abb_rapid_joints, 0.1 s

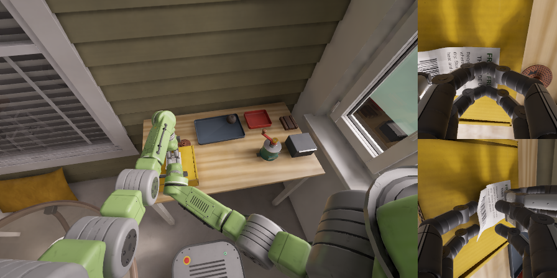R joints -46 -20 57 44 -17 -57 79, 504 95 122, 67 11 -73, 74 -9 66, 20, tips 18 -18 146, 18 18 147, -18 18 146, -18 -18 146. L joints -11 29 17 37 33 -103 -136, 587 96 103, -4 0 -100, 100 1 -4, 0, tips 18 4 144, 18 -5 145, -18 -7 145, -18 3 145. Torso joints 837. Base. Camera 101 -11 912, 56 -9 -82, -15 -99 0
T_ROB_R: MoveAbsJ [-46.1,-19.8,56.7,43.6,-17.4,-57.1,78.8], vmax, fine, tool0;
T_ROB_R: g_MoveTo 20.1;
T_ROB_R: Set_thumb [18.3,-18.1,146.5];
T_ROB_R: Set_index [18.4,17.9,146.7];
T_ROB_R: Set_middle [-18.4,17.9,146.5];
T_ROB_R: Set_ring [-18.4,-18.0,146.5];
T_ROB_L: MoveAbsJ [-11.2,29.1,17.3,36.9,32.6,-103.3,-136.2], vmax, fine, tool0;
T_ROB_L: g_MoveTo 0.0;
T_ROB_L: Set_thumb [18.4,3.9,144.5];
T_ROB_L: Set_index [18.4,-5.4,145.3];
T_ROB_L: Set_middle [-18.4,-6.7,145.3];
T_ROB_L: Set_ring [-18.4,2.6,145.0];
Set_torso [836.8];
Set_base [0.0,0.0,0.0];

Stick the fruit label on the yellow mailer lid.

T_ROB_R: MoveAbsJ [-46.0,-19.6,56.7,43.4,-17.3,-57.1,78.6], vmax, fine, tool0;
T_ROB_R: g_MoveTo 20.5;
T_ROB_R: Set_thumb [18.3,-17.9,146.4];
T_ROB_R: Set_index [18.4,18.0,146.6];
T_ROB_R: Set_middle [-18.4,18.0,146.4];
T_ROB_R: Set_ring [-18.4,-18.8,146.6];
T_ROB_L: MoveAbsJ [-11.0,29.4,16.2,36.2,32.4,-102.1,-136.9], vmax, fine, tool0;
T_ROB_L: Set_thumb [18.4,-18.9,131.0];
T_ROB_L: Set_index [18.4,30.1,121.8];
T_ROB_L: Set_middle [-18.4,28.8,121.8];
T_ROB_L: Set_ring [-18.4,-31.3,121.4];
Set_base [-0.1,0.0,0.0];
